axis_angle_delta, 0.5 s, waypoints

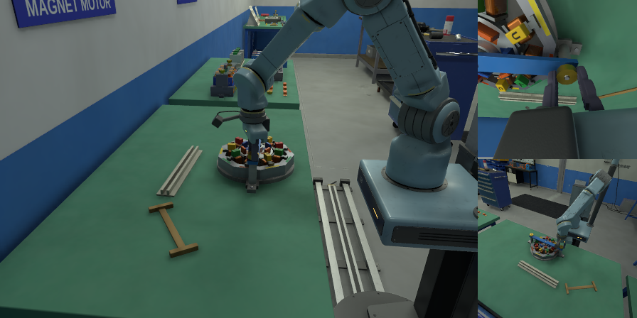R 505 33 101, 0 0 -100, -29 96 0, 27. Base. Camera 450 920 498, 9 -90 -43, -99 -10 1

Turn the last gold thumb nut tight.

position: -0.2 -0.1 0.0; rotation: 0.00 0.00 -1.00 4.2; gripper: 0.0
base: 0.0 0.0 0.0
